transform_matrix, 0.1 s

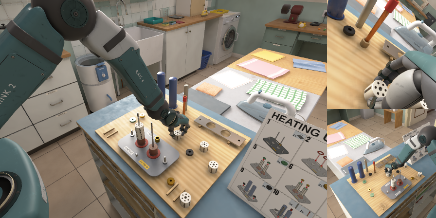R 632 -22 35, 1 7 -100, 99 -17 0, 26, tips 15 27 124, 24 69 125, 7 68 125. Base. Camera 204 -392 592, 55 58 -60, 72 -69 -2
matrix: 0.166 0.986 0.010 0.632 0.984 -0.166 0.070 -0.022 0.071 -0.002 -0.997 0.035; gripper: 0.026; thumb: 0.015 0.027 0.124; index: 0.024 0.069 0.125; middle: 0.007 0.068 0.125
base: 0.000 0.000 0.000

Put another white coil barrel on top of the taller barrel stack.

matrix: 0.157 0.988 0.011 0.625 0.985 -0.157 0.070 -0.018 0.071 0.000 -0.997 0.067; gripper: 0.012; thumb: 0.016 0.040 0.121; index: 0.023 0.063 0.124; middle: 0.006 0.062 0.123
